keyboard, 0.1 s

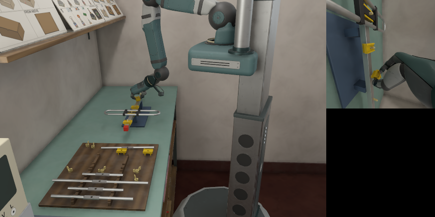R -158 521 1411, -15 74 65, -98 -1 -20, 10, tips 16 29 124, 15 64 126, 7 45 62. Base. Camera 623, -1 39 92, 100 3 0

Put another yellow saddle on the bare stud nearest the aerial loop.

> f3 x10
